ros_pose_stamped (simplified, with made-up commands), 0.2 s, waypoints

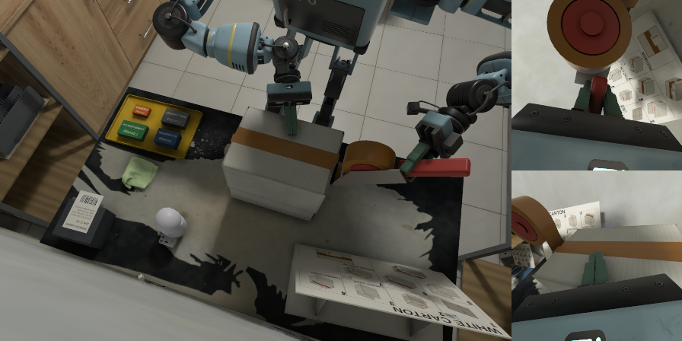R 488 88 1006, 84 48 -25, 50 -87 0, 0. L 520 364 1082, 91 -28 -29, -8 58 -81, 22. Base. Camera 901 200 1727, -35 -19 -92, -43 90 -2
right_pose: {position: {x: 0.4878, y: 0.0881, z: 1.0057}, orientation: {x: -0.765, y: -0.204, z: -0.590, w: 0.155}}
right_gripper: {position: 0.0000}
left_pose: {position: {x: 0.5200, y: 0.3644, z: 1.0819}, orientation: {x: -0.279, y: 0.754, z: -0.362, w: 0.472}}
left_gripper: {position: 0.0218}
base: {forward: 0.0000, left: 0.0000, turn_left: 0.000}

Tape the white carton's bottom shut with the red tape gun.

right_pose: {position: {x: 0.4883, y: 0.0869, z: 0.9949}, orientation: {x: -0.775, y: -0.206, z: -0.578, w: 0.152}}
right_gripper: {position: 0.0050}
left_pose: {position: {x: 0.5218, y: 0.3576, z: 1.0598}, orientation: {x: -0.284, y: 0.749, z: -0.376, w: 0.466}}
left_gripper: {position: 0.0004}
base: {forward: 0.0000, left: -0.0001, turn_left: 0.000}
